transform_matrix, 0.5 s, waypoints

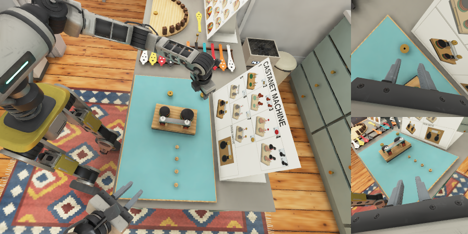R 446 -147 152, 28 77 -57, 94 -34 0, 29. L 565 324 87, 16 18 -97, 75 -66 0, 41. Base. Camera 538 -186 745, -7 47 -88, 95 29 8
right matrix: 0.196 0.939 0.281 0.446 0.539 -0.343 0.769 -0.147 0.819 0.000 -0.573 0.152; gripper: 0.029
left matrix: 0.638 0.753 0.162 0.565 0.731 -0.659 0.178 0.324 0.241 0.005 -0.970 0.087; gripper: 0.041
base: 0.000 0.000 0.000

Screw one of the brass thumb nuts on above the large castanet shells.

right matrix: 0.197 0.939 0.281 0.446 0.539 -0.343 0.770 -0.147 0.819 0.000 -0.573 0.151
left matrix: 0.132 0.991 0.000 0.572 0.991 -0.132 -0.003 0.363 -0.003 0.000 -1.000 0.059
